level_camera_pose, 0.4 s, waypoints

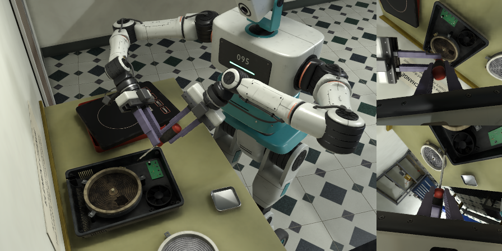R -88 796 802, 50 55 -67, 44 50 74, 25. L -54 769 799, -70 71 -6, 63 59 -50, 27. Base. Camera 1035, 0 68 74, 100 0 0
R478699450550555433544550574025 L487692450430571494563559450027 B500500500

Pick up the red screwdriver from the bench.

R478699451550555433544550574052 L487692450430571494563559450000
